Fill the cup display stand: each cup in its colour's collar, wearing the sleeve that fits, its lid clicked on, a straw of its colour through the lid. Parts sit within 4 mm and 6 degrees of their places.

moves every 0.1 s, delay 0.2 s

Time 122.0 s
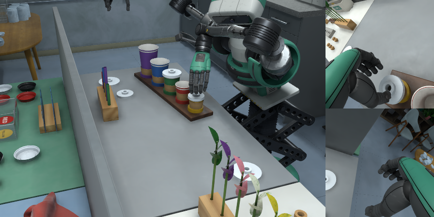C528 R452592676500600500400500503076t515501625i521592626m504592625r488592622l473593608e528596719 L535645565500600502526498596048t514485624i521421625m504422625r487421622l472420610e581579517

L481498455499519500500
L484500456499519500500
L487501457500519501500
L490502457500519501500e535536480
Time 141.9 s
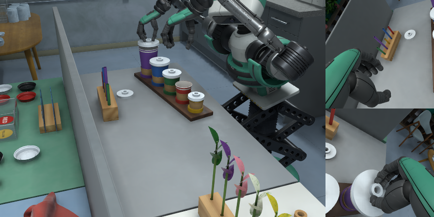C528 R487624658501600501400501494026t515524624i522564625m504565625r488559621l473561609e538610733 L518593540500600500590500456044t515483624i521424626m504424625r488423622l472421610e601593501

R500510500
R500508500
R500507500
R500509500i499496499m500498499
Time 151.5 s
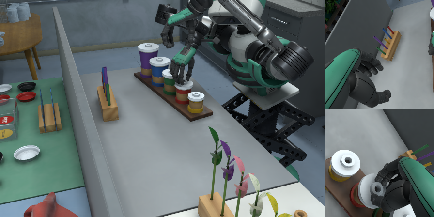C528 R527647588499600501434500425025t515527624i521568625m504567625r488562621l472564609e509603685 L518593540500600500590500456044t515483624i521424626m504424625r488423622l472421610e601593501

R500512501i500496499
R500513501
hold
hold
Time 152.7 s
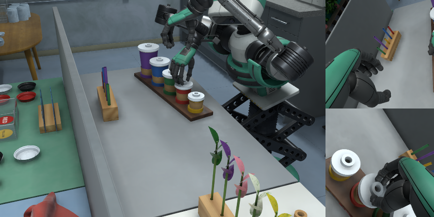C528 R527647588499600501434500425030t515525624i521570625m504570625r488564621l472566609e508604685 L518593540500600500590500456044t515483624i521424626m504424625r488423622l472421610e601593501

R500482500r500509500
R500483500
R500490500r500502500
R500496500
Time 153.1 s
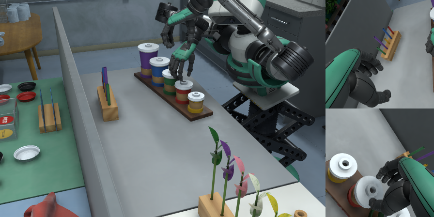C528 R527641588499600501434500425043t515518624i522577625m504576625r488576621l472578609e509601685 L518593540500600500590500456044t515483624i521424626m504424625r488423622l472421610e601593501

hold
hold
R489496497500501500500t500505500i499495500m500495500r500495500l500496500
R476491494500502500500e501497502
R463486491500503500500t500505500i500495500m500495500l500495500
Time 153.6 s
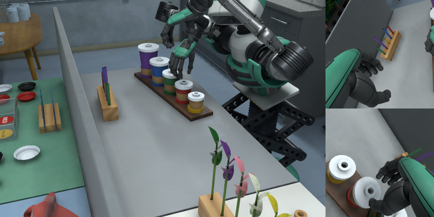C528 R527639588499600501433500425044t515517624i522577625m504576625r488577621l472578609e509600685 L518593540500600500590500456044t515483624i521424626m504424625r488423622l472421610e601593501

R456483489499504500500t500501500i501500500m500499500r500497500l500496500
R452482488499505500500t500504499i500498499m500498499
R452482488500505500500t500501500i500498500m500498500
R452482488500505500500t500502500i500499500m500499500
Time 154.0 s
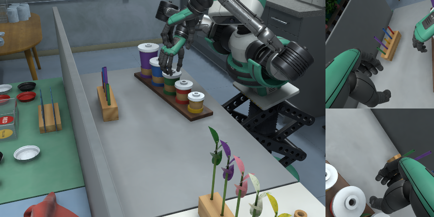C528 R513634585500600501431500428034t515522624i521571625m504571625r488572621l472573609e509600685 L518593540500600500590500456044t515483624i521424626m504424625r488423622l472421610e601593501

R452482488500505500500t500505499i500497500m500498500
R452482488499505501500t500501500i500499500m501500500
R452482488499505501500t500502500m500499500
R451482488499505501500t500498501
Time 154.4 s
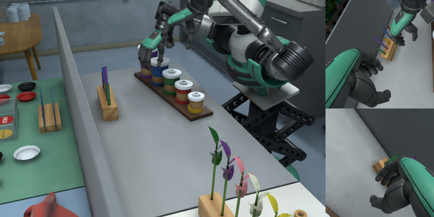C528 R493626580501600501426501433030t515525624i521570625m504570625r488570621l472572609e509599679 L518593540500600500590500456044t515483624i521424626m504424625r488423622l472421610e601593501

R451483487500505500500
R451484487500504501500
R452485487499504501500m500501500
R454488488499505501500
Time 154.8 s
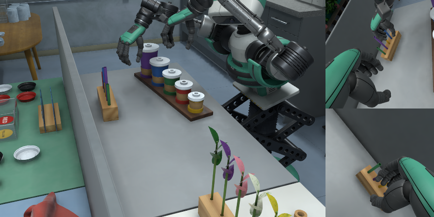C528 R473619575501600501421501438029t515525624i521569625m504569625r488570621l472572609e509597669 L518593540500600500590500456044t515483624i521424626m504424625r488423622l472421610e601593501

R458492489499505501500
R469499492500503501500
R481504495500502501500
R491504497
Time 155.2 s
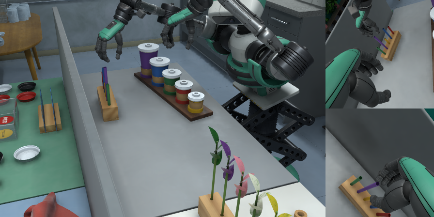C528 R454614570501600500418501443030t515525625i521569625m504569625r488570621l472572609e512596654 L518593540500600500590500456044t515483624i521424626m504424625r488423622l472421610e601593501

hold
hold
hold
R501500500
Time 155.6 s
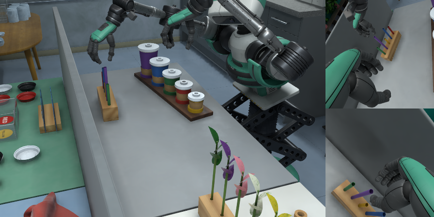C528 R448616569501600500417501445030t515525625i521569625m504570625r488570621l472572609e514596648 L518593540500600500590500456044t515483624i521424626m504424625r488423622l472421610e601593501

R501501500t500503500i500498500m500497500r500498500l500497500
R501508501t500505500i500496500m500495500r500496500l500495500
R501515501t500505500l500495500
R500520501t500505500i500496500m500495500r500496500l500495500
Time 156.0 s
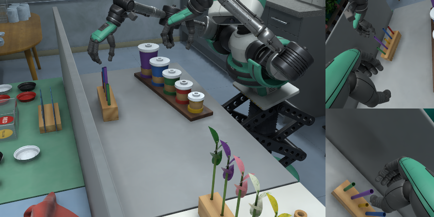C528 R449616569500600500417500445029t515525625i521569625m504569625r488570621l472571609e514596648 L518593540500600500590500456044t515483624i521424626m504424625r488423622l472421610e601593501

R500520500t500504500i500496500m500495500r500496500l500494500
R501516501t500504500i500496500m500495500r500496500l500494500
R501510500t500505500i500496500m500495500r500496500l500494500
R500504500t500505500i500496500m500495500r500496500
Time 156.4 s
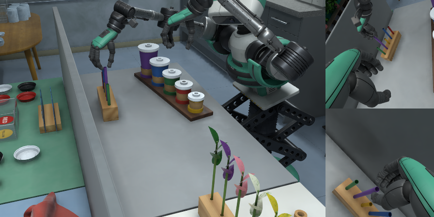C528 R449623569500600500417500445017t515531625i521564625m504563625r488565621l472564609e511600652 L518593540500600500590500456044t515483624i521424626m504424625r488423622l472421610e601593501

Rt500504500i500496500r500496500
Rt500501500m500499500r500495500
Rt500504498m500499499r500493500l501497500
R501498501t500505498
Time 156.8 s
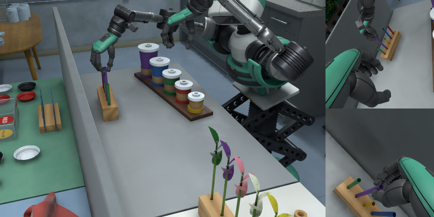C528 R449626569500600500417500445007t515536625i521559625m504557625r488560621l472558609e511601653 L518593540500600500590500456044t515483624i521424626m504424625r488423622l472421610e601593501

R500490501m500498499r500496500l500496500
R500479501i500498499r500498500
R501467500
R501460500
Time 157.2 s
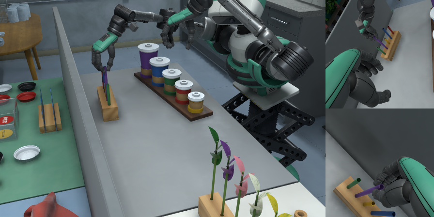C528 R449625569500600500417500445005t515538624i521558626m504557625r488553621l473555609e511601653 L518593540500600500590500456044t515483624i521424626m504424625r488423622l472421610e601593501

R502461504
R505466510500502500500
R509468522500504500500
R513468532500506501500
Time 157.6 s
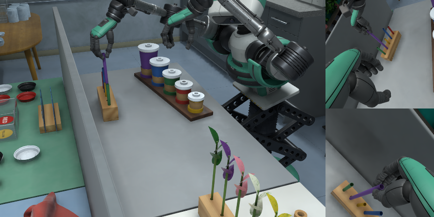C528 R449610570500600500417500445005t515538624i521558625m503556625r488552621l472554609e515594647 L518593540500600500590500456044t515483624i521424626m504424625r488423622l472421610e601593501

R517471541500507501500
R519475545500507500500
R520478547500507499500
R520480547500508499500
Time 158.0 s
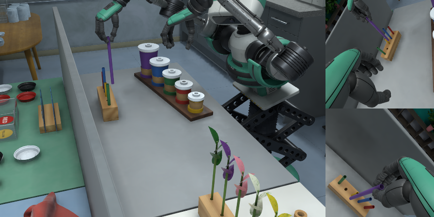C528 R454598581499600500413499451005t515538624i521558625m503556625r488552621l472554609e514588659 L518593540500600500590500456044t515483624i521424626m504424625r488423622l472421610e601593501

R520482547500508499500
R521483548501508499500
R521484549501508499500
R521485549500508499500e511494538
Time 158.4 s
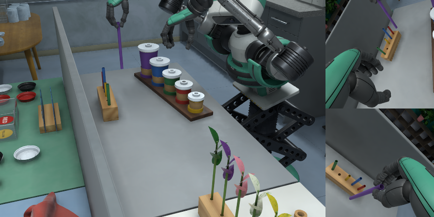C528 R462589600499600499408499461005t515538624i521558625m503556625r488552621l472554609e515586677 L518593540500600500590500456044t515483624i521424626m504424625r488423622l472421610e601593501

R521486549500508499500e512497537
R522486549501508499500
R521487549501508500500
R521488549500508500500
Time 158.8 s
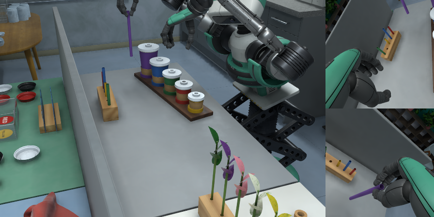C528 R471583620500600499404499472005t515538624i521558625m503556625r488552621l472554609e519584693 L518593540500600500590500456044t515483624i521424626m504424625r488423622l472421610e601593501

R521490549500509499500
R521492549501509499500
R520496546501508499500
R518501540501506499500
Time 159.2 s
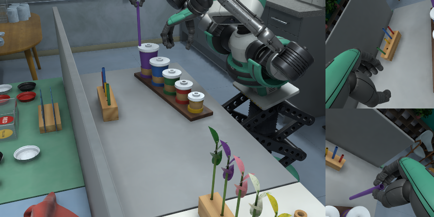C528 R479578641499600499401499483005t515538624i521558625m503556625r488552621l472554609e524586707 L518593540500600500590500456044t515483624i521424626m504424625r488423622l472421610e601593501

R512507528500504499500
R507510516500503500500
R503508507
hold
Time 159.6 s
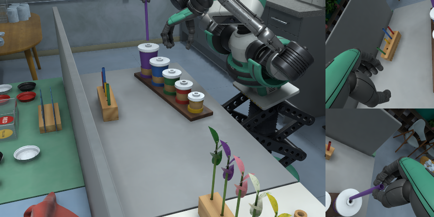C528 R486579657500600499400500493005t515538624i521558625m503556625r488552621l472554609e529590717 L518593540500600500590500456044t515483624i521424626m504424625r488423622l472421610e601593501

hold
hold
R499501500
R499503501
R499507501
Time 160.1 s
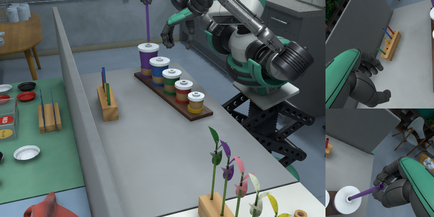C528 R487581659500600500400500494005t515538624i521558625m503556625r488552621l472554609e530592719 L518593540500600500590500456044t515483624i521424626m504424625r488423622l472421610e601593501

R500510501
R501513500
R501513500
R501509500
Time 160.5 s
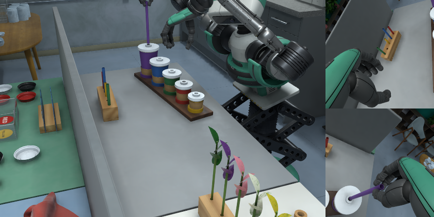C528 R487583659500600500400500494005t515538624i521558625m503556625r488552621l472554609e530593720 L518593540500600500590500456044t515483624i521424626m504424625r488423622l472421610e601593501

hold
hold
R500499500
hold
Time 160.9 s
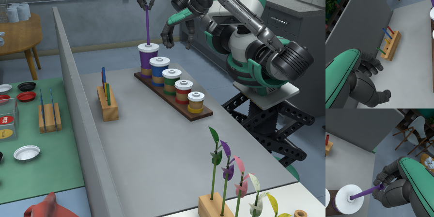C528 R487587659500600500400500494005t515538624i521558625m503556625r488552621l472554609e531595722 L518593540500600500590500456044t515483624i521424626m504424625r488423622l472421610e601593501

hold
R501507500
R501514499501500500500
R501520499e505508509
R501523499
R502526500500500501500
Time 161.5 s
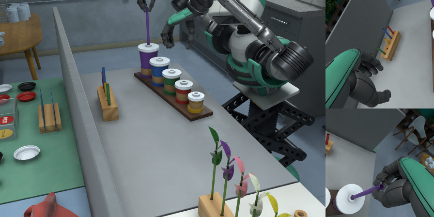C528 R487590659500600500400500494005t515538624i521558625m503556625r488552621l472554609e531597723 L518593540500600500590500456044t515483624i521424626m504424625r488423622l472421610e601593501

R502529500
R502531500501500501500
R502532499
R501529499500500501500
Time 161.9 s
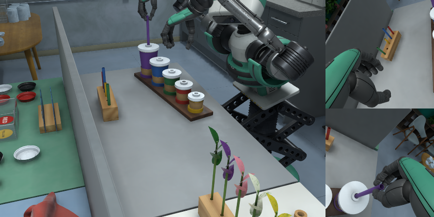C528 R488601658499600501400499494005t515538624i521558625m503556625r488552621l472554609e534601727 L518593540500600500590500456044t515483624i521424626m504424625r488423622l472421610e601593501

R501526500
R501523500
R501520500
R500516500
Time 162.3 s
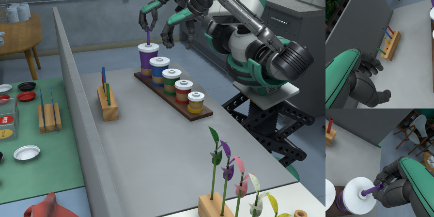C528 R488613658497600501400498494005t515538624i521558625m503556625r488552621l472554609e536607731 L518593540500600500590500456044t515483624i521424626m504424625r488423622l472421610e601593501

R500513500
R501510500
R501507500
hold
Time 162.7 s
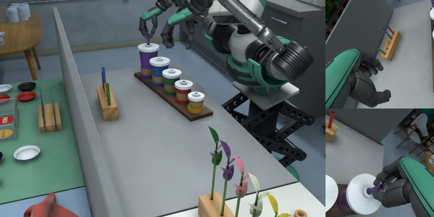C528 R488620658498600501400498494005t515538624i521558625m503556625r488552621l472554609e538610733 L518593540500600500590500456044t515483624i521424626m504424625r488423622l472421610e601593501

R500501500
hold
hold
R499501500t500501500
Rt499500500i500499500m500499500
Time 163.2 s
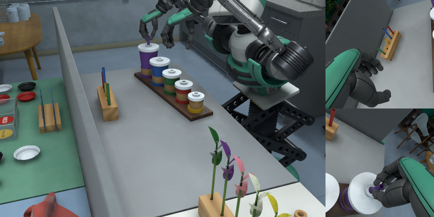C528 R488622658498600501400498494005t515538624i521558625m503556625r488552621l472554609e539610733 L518593540500600500590500456044t515483624i521424626m504424625r488423622l472421610e601593501

R499501501t500499500i500501500m500501500r500501500l500501500
Rt500499500i500502500m500502500r500502500l500502500
Rt500498500i500503500m500503500r500503500l500503500
R500497499t500497500i500504500m500504500r500504500l500504500
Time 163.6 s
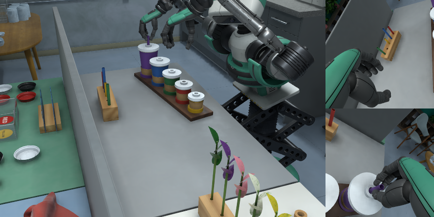C528 R488623658498600501400498494006t515536624i521559625m503557625r488553621l472554609e539611733 L518593540500600500590500456044t515483624i521424626m504424625r488423622l472421610e601593501

R499491497t500491500i500509500m500510500r500511500l499511500
R496484493t500490500m500510500l500511500
R489482482500502500500r500509500l499512500e482482482
R482484470500503500500r500507500l501507500
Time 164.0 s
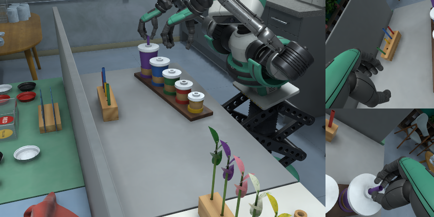C528 R487621658498600501400498494019t515531624i521565625m503564625r488560621l472562609e538610732 L518593540500600500590500456044t515483624i521424626m504424625r488423622l472421610e601593501

R475489460500504500500
R471495454500505500500m501500500
R470498452500506500500
R470500452499505500500
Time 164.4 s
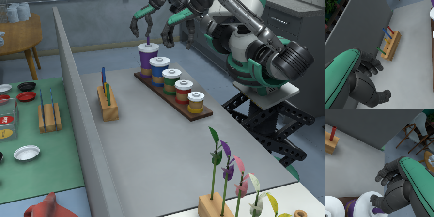C528 R479615645499600501400499499029t515525624i521569625m503569625r488569621l472571609e528602722 L518593540500600500590500456044t515483624i521424626m504424625r488423622l472421610e601593501

R469502452499505500500
R469503452499505501500
R470504451500505501500e485490448
R470505452499505501500e488492446
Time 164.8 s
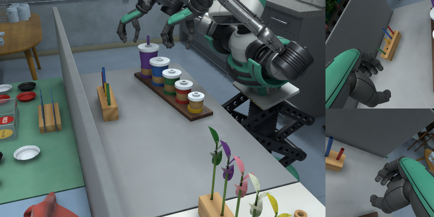C528 R466615625500600501400500506029t515525624i521569625m504569625r488569621l472571609e517596703 L518593540500600500590500456044t515483624i521424626m504424625r488423622l472421610e601593501

R470505452499505500500e492494444
R470507453499505500500e495499442
R471509454499505501500
R473513458499505501500
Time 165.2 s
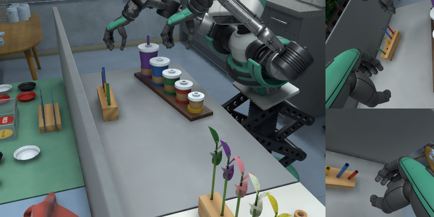C528 R454617605501600501401501513029t515525624i521569625m504569625r488569621l472571609e511593680 L518593540500600500590500456044t515483624i521424626m504424625r488423622l472421610e601593501

R479514468499504501500
R487514481
R494509492
hold
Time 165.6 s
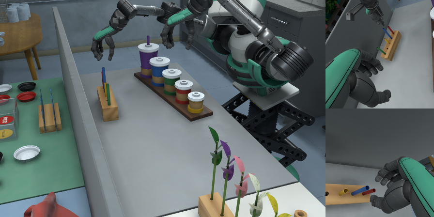C528 R444623589501600501402501520029t515525624i521569625m504569625r488569621l472571609e512595657 L518593540500600500590500456044t515483624i521424626m504424625r488423622l472421610e601593501

hold
hold
R500507500t500502500i500498500m500498500r500498500l500497500
R499516501t500504500i500496500m500496500r500496500l500495500
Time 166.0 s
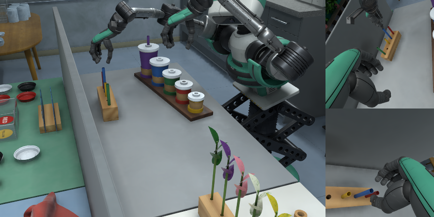C528 R443624588500600500402500520029t515525624i521569625m504569625r488569621l472571609e512596654 L518593540500600500590500456044t515483624i521424626m504424625r488423622l472421610e601593501

R499521501t500504500m500496500r500496500l500495500
R500520501t500504500i500496500m500496500r500496500l500494500
R501516500t500503500i500496500m500496500r500496500l500494500
R501510500t500503500i500496500m500496500r500496500l500494500
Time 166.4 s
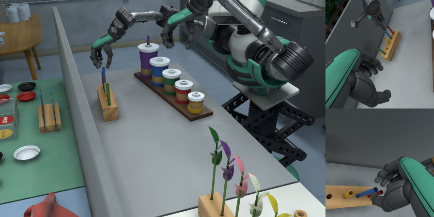C528 R443631588500600500402500520022t515528624i521565625m504565625r488566621l472566609e511598656 L518593540500600500590500456044t515483624i521424626m504424625r488423622l472421610e601593501

R500504500t500503500i500496500m500496500r500496500l500495500
Rt500504500i500496500m500495500r500496500
Rt500504500i500496500m500496500r500496500
Rt500504500i500496500m500496500r500496500
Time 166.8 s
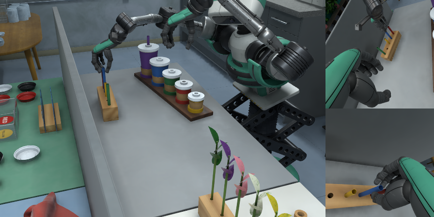C528 R443634588500600500402500520013t515532624i521560625m504561625r488561621l472559610e510600657 L518593540500600500590500456044t515483624i521424626m504424625r488423622l472421610e601593501

Rt500504500
Rt500503499r500496500l500498500
Rt500503499r500496500l500496500
Rt500504499i499497499m500498499r500495500l500495500
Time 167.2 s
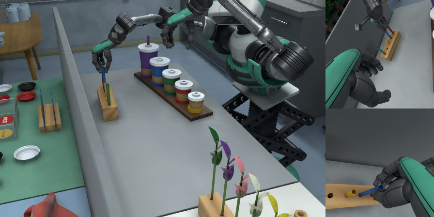C528 R443634588500600500402500520006t515536624i522557625m504557625r488556621l472558609e510600657 L518593540500600500590500456044t515483624i521424626m504424625r488423622l472421610e601593501

hold
hold
R501488501
R501476501
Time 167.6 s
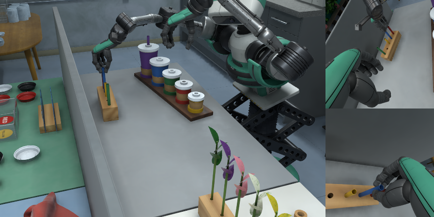C528 R443634588500600500402500520005t515536624i521556625m504556625r488551622l472553610e510600657 L518593540500600500590500456044t515483624i521424626m504424625r488423622l472421610e601593501

R501463500
R502458500
R506458504
R512463509
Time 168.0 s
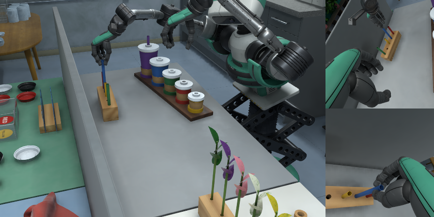C528 R443624588500600500402500520005t515536624i521556625m504556625r488551621l472553610e511597655 L518593540500600500590500456044t515483624i521424626m504424625r488423622l472421610e601593501

R522467518500501500500
R531469526
R539474532
R542478534
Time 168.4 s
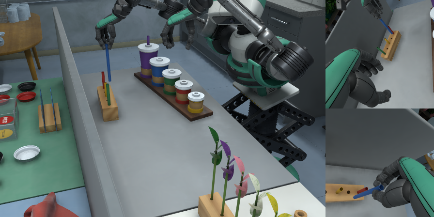C528 R450609593500600500402500520005t515536624i521556625m504556625r488551621l472553610e514590657 L518593540500600500590500456044t515483624i521424626m504424625r488423622l472421610e601593501

R544483535e508484545
R544485535e516479546
R545487535e517483544
R546489536e514492540
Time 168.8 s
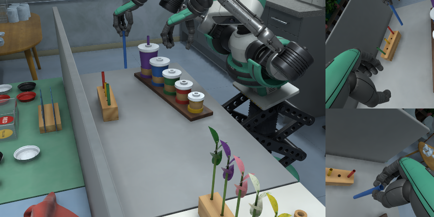C528 R467601607499600500402499520005t515536624i521556625m504556625r488551621l472553609e515584676 L518593540500600500590500456044t515483624i521424626m504424625r488423622l472421610e601593501

R545490536
R545492536
R543494534
R540498531
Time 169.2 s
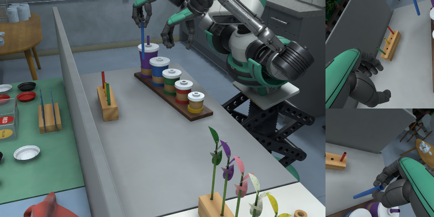C528 R485596621499600500402499520005t515536624i521556625m504556625r488551621l472553609e522580693 L518593540500600500590500456044t515483624i521424626m504424625r488423622l472421610e601593501

R530504523e511503523
R519508515e508503516
R508507506e504502508
R503503502
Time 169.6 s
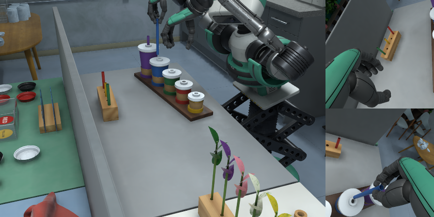C528 R500596633499600500402499520005t515536624i521556625m504556625r488551621l472553609e526582706 L518593540500600500590500456044t515483624i521424626m504424625r488423622l472421610e601593501

hold
hold
R500499500
hold
